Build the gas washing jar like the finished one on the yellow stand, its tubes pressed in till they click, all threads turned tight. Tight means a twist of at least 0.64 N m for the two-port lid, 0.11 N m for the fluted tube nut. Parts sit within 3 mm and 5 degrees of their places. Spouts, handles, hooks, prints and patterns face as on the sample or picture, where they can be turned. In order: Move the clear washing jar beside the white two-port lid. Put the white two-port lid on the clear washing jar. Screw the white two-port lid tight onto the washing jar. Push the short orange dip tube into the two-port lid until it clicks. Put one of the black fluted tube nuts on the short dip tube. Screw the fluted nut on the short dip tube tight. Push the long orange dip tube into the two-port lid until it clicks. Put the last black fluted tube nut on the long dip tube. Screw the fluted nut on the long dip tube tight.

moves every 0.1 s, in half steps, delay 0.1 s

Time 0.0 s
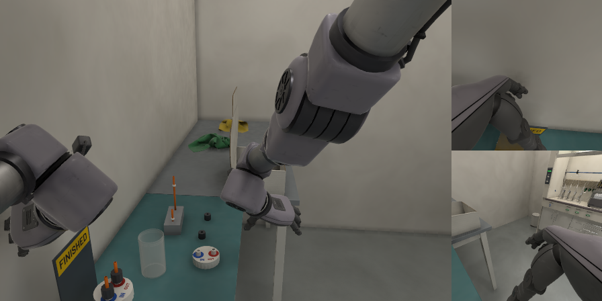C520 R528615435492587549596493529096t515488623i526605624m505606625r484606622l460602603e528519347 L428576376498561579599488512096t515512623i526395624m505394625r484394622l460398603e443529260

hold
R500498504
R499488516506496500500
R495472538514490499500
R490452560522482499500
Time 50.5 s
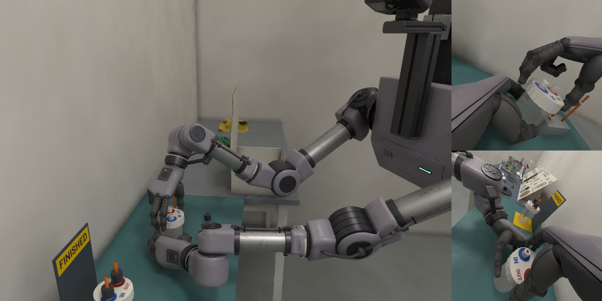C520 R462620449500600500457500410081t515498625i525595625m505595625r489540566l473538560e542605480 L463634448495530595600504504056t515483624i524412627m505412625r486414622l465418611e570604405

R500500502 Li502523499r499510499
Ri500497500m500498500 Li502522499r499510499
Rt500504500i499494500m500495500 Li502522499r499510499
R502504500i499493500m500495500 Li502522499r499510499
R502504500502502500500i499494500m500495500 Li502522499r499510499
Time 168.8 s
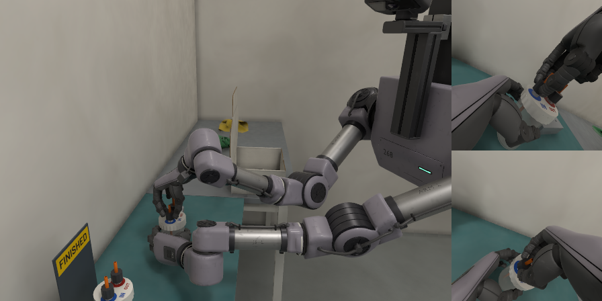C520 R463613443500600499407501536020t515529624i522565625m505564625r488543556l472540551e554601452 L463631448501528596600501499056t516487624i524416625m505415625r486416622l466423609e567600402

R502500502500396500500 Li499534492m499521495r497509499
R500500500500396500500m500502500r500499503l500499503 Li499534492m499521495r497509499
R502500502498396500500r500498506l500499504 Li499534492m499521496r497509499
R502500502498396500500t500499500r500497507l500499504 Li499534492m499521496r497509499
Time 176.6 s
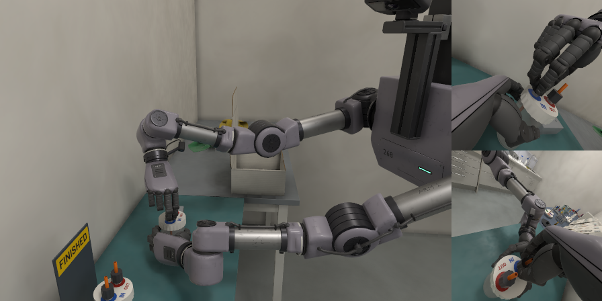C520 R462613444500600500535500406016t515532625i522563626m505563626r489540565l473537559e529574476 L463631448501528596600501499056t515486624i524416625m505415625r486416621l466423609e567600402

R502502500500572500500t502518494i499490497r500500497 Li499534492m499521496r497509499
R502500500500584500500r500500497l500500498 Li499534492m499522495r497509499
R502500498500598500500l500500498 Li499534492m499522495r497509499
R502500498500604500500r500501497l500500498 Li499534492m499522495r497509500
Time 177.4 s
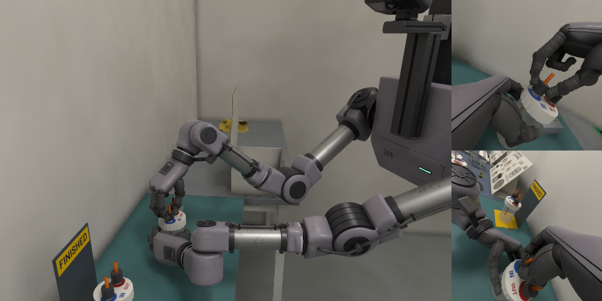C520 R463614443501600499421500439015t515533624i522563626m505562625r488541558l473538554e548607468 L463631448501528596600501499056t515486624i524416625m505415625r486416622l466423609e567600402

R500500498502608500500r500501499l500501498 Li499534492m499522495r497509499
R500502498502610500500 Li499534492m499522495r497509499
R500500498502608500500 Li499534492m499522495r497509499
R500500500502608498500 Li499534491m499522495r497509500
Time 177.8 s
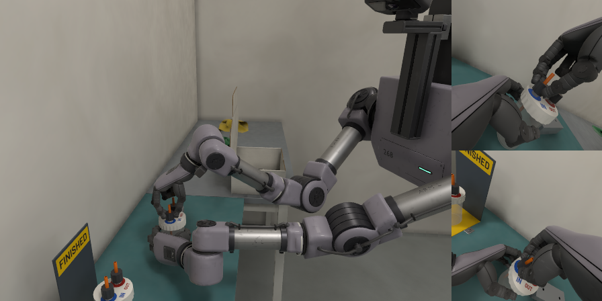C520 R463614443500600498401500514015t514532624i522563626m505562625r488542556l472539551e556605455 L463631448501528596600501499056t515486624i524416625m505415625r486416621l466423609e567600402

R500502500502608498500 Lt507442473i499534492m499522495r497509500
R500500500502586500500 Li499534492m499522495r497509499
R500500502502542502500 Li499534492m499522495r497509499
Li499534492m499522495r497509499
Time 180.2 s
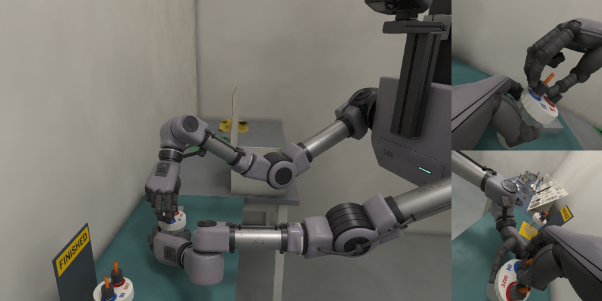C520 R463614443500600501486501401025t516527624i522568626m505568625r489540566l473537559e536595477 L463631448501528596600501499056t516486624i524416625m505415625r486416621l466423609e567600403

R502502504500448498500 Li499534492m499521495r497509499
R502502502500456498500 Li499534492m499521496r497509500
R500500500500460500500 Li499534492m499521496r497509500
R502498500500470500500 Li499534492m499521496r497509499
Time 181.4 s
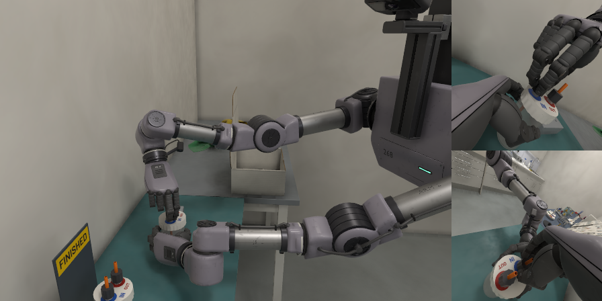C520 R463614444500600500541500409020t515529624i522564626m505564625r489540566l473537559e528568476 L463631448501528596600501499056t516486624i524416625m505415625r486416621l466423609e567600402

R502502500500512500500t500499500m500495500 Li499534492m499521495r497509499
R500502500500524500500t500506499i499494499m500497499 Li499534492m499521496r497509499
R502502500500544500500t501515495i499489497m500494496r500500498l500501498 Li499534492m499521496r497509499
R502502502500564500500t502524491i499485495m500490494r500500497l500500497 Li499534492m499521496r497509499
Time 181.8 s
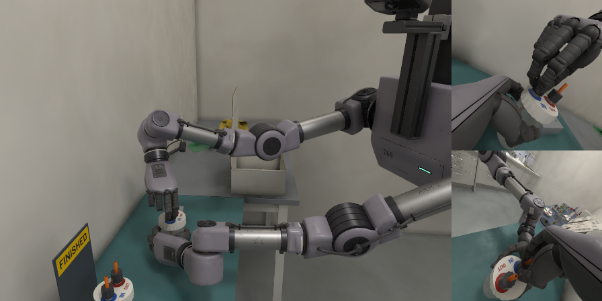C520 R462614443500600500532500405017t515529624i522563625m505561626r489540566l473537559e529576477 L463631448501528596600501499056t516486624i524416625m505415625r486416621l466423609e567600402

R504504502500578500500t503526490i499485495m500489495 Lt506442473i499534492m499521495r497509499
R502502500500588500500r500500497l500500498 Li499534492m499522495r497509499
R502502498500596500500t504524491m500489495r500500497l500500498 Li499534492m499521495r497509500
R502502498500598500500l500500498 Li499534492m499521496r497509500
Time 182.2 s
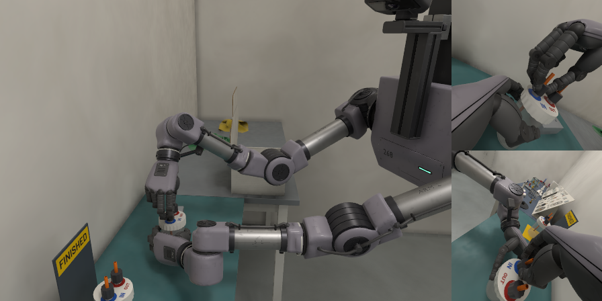C520 R463614443500600500479500402014t514532624i522561626m505561625r489540562l473537556e538597477 L463631448501528596600501499056t516486624i524416625m505415625r486416621l466423609e567600402

R502502498500600500500t505524491r500501497l500500498 Li499534492m499521496r497509499
R502502500500598500500 Li499534492m499521496r497509499
R502502500500598500500r500501497l500501498 Li499534492m499522495r497509499
R502502498502598500500 Li499534492m499521495r497509499
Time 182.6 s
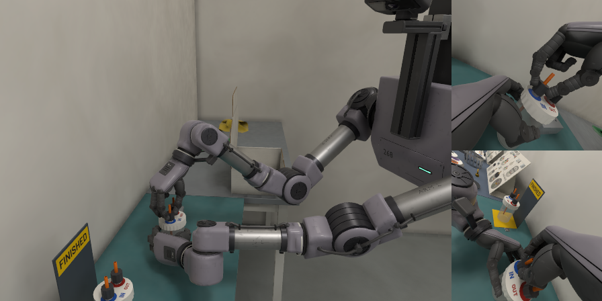C520 R463614443500600499420500440014t515532624i522561626m505561625r488541559l473537554e549607468 L463631448501528596600501499056t515486624i524416625m505415625r486416621l466423609e567600402

R500502498502598498500 Li499534492m499521495r497509499
R500502498502598498500i499485494r500501499l500501499 Li499534492m499521496r497509499
R502502498504594500500 Li499534492m499521496r497509500
R502502498504574500500 Li499534492m499521496r497509500
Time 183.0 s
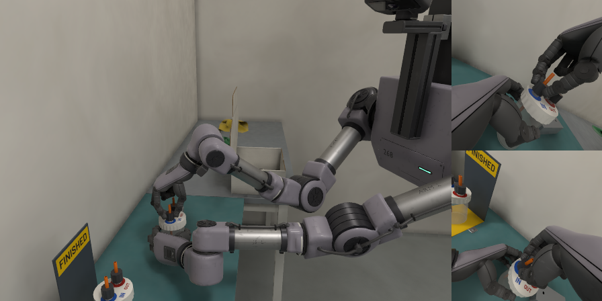C520 R462614443501600498400501507014t513532624i522561626m505561625r488542557l473539552e555606456 L463631448501528596600501499056t515486624i524416625m505415625r486416621l466423609e567600402

R502502500502550500500t508525491i499486495l500501499 Li499534492m499521495r497509499
R502502502500530500500 Li499534492m499521495r497509499
R502502500500488500500t510525490 L502502500500500500500i499534492m499521495r497509499
Li499534492m499521496r497509499
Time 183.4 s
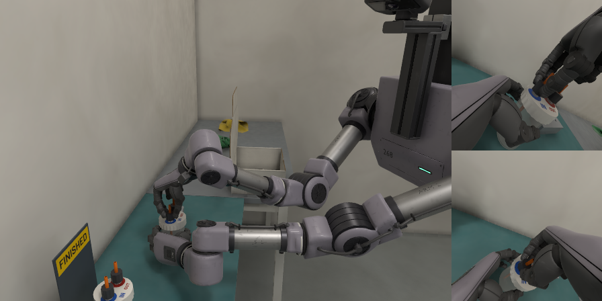C520 R462614443499600499411500546014t510532624i522560625m505562625r488542556l472540551e555601452 L463631448501528596600501498056t515486624i524416625m505415625r486416621l466423609e567600402

Rt511525490i499487495 L502502502i499534492m499521496r497509499
Li499534492m499521495r497509499
Li499534492m499522495r497509499
Rt506516495i499492497m500493497 Li499534492m499522495r497509499
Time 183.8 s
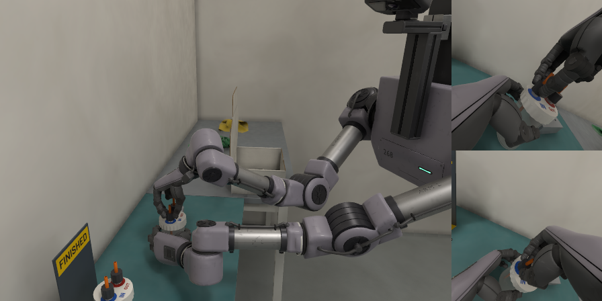C520 R462614443500600499407500537014t512531624i522560625m505562625r488542556l472540551e555603453 L464631448502528596600501498056t515486624i524416625m505415625r486416621l466423609e566600402

Rt501503500i500499500m500499500 Li499534492m499522495r497509499
Rt500499500i500501500m500501500 Li499534492m499522495r497509499
Li499534492m499522495r497509499
R502498500i500501500m500501500 Li499534492m499522495r497509500
R502492500500498500500t501500500i500501500 Li499534492m499522495r497509500
R500482500500492500500t500496500i500504500m500504500 Li499534492m499522495r497509499
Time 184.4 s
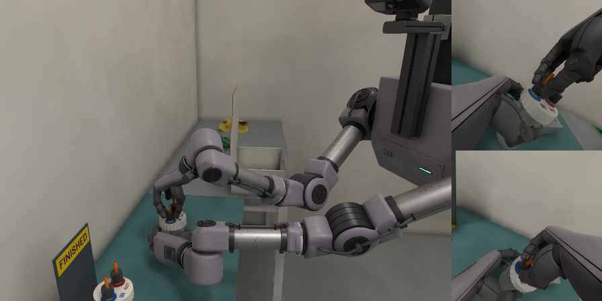C520 R463614443500600499407500537018t512529624i522562626m505564625r488542556l472540551e555603453 L464631448502528596600501498056t515486624i524416625m505415625r486416621l466423609e567600402

R500466502500484500500t501492500i501509499m500508499r500499504l500499503 Li499534492m499522495r497509499
R500462502500482500500t502490500i501512499m500511499r500498506l500499504 Li499534492m499522495r497509499
R500478500t502493500i501508500m500507500r500498507l500499504 Li499534492m499522495r497509499
Rr500499505l500499505 Li499534492m499522495r497509499
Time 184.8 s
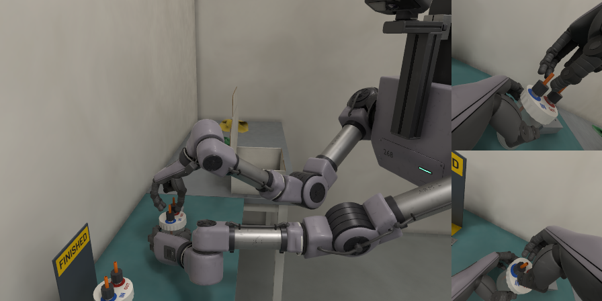C520 R463608443500600499404500528034t513522624i523571625m505572625r488541560l473539553e554601453 L464631448501528596600501498056t515486624i524416625m505415625r486416621l466423609e567600402

Rr500500504l500499504 Li499534492m499522495r497509499
Rt501500500l500499504 Li499534492m499522495r497509499
Li499534492m499522495r497509499
Li499534492m499522495r497509500
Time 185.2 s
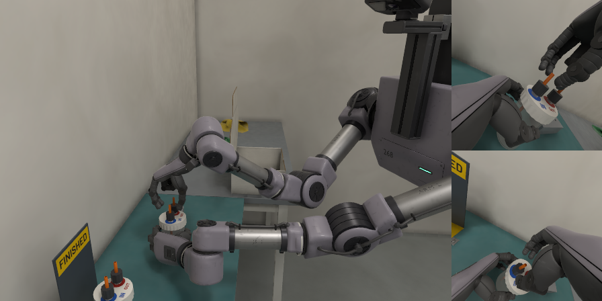C520 R462607443500600499404500527040t515519624i523574625m505575625r489540566l473538559e553601453 L464631448501528596600501498056t515486624i524416625m505415625r486416621l466423609e567600402

Lt508442473i499534492m499522495r497509500
Li499534492m499522495r497509499
Li499534492m499522495r497509499
Li499534492m499521495r497509499
Li499534492m499521495r497509499
R500498500 Lt506448481i499530494m499518497r497508500
R500472500500502500500 L502500500t502476496i500513499m499508499r499503500
R500440500500506500500 L502498500t500501500i500499500m500500501r500499500
R500426500502510500500 Lm500499500l500499500
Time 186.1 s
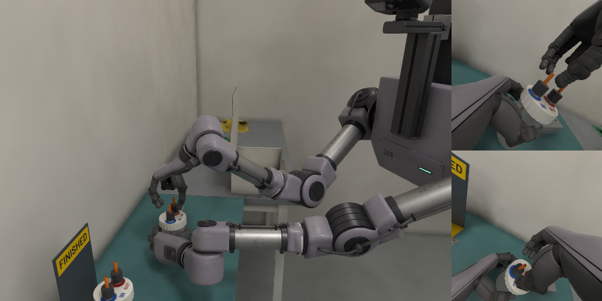C520 R463605443500600499404500528040t515519624i523574625m505575625r489540566l473538560e553599453 L464631448501528596600501498056t515487624i524416625m505415625r486416622l466423609e567600403

R500430500502514498500 Li500499500r500499500
R500448500500512498500 L500498500t500499500i500499500m500499500r500499500l500498500
R498468500500508500500 L498496500t500500499i500498500m500498500r500498500l499497500
R500484500 Lt501503499i501494500m500494500r499494500l499495500
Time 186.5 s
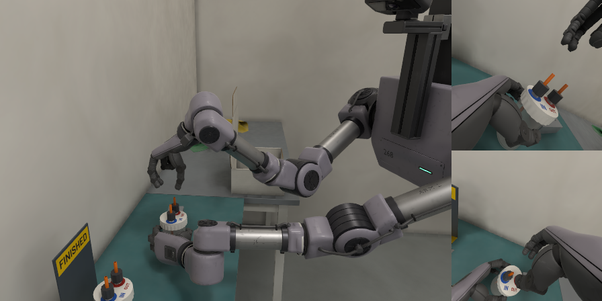C520 R462591443500600500407500536040t515519624i523574625m505575625r489540566l473538560e548590451 L464631448501528596600501498061t515490624i524414625m505413625r486415622l465422609e567601403

R500494500500502500500 L500496500t501508500i501492500m500492500r499491500l498491500
R500500500 Lt500511500i501490500m500490500r499490500
Lt499510501i501490500m500490500r499490500l498493499
L500498492t499509501i501492500m500489500r499491500l498492497
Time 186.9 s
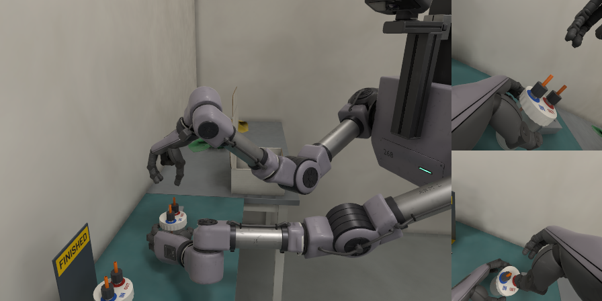C520 R462589443500600500407500538040t515519624i523574625m505575625r489540566l473538560e547589451 L464630448501528596600501498077t516497624i525405626m505405626r485406622l463412609e567601403

L499494482t500508500i501493499r499492500l498490496
L499488464t500508499r499494500l498492496
L500482448t500506498r500497500l498492496
L498468438t500504499
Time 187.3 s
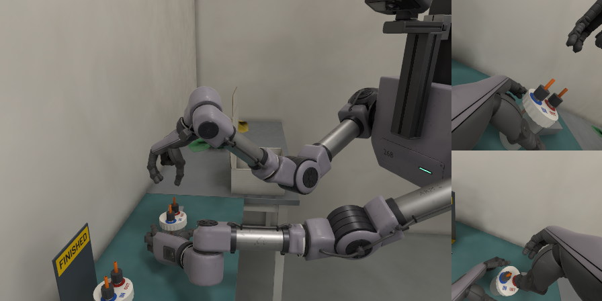C520 R462589443500600500407500538040t515519624i523574625m505575625r489540566l473538560e547589451 L464629444501528596600501498096t515508624i526395625m505394626r484395622l461403606e567601401

L498454438
L498444448
L500444460
L501454472
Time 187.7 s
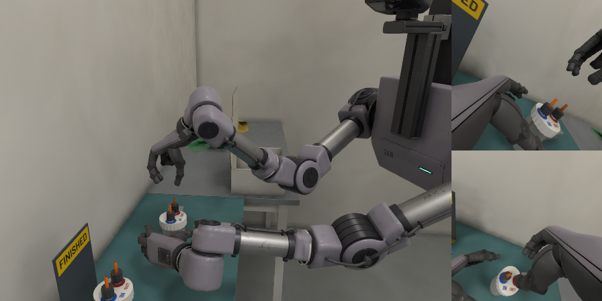C520 R462589443500600500407500538040t515519624i523574625m505575625r489540566l473538560e547589451 L463620432501528596600501499096t515513623i526395624m505394626r484394622l460398603e568603396

L499470482
L500486492
hold
hold
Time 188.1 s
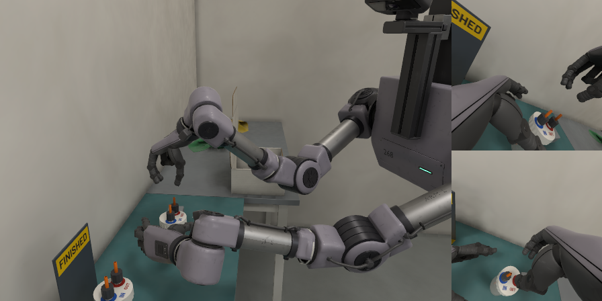C520 R462589443500600500407500538040t515519624i523574625m505575625r489540566l473538560e547589451 L463613427501528596600501498096t515512623i526395624m505394626r484394622l460398603e568603394

hold
hold
hold
hold
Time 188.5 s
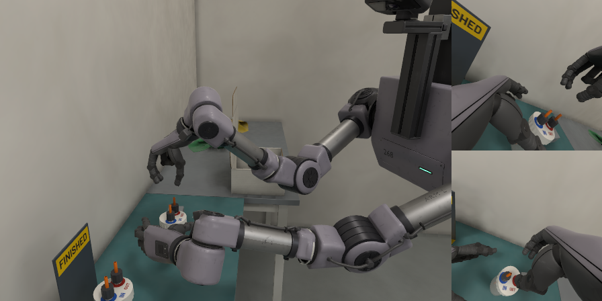C520 R462589443500600500407500538040t515519624i523574625m505575625r489540566l473538560e547589451 L463613428501528596600501498096t515512623i526395624m505394626r484394622l460398603e568603394

hold
hold
hold
hold
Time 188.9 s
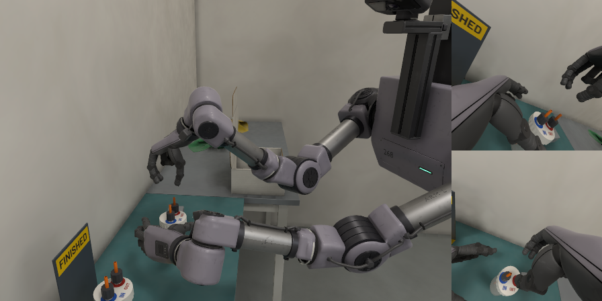C520 R462589443500600500407500538040t515519624i523574625m505575625r489540566l473538560e547589451 L463613428501528596600501498096t515512623i526395624m505394626r484394622l460398603e568603394

done
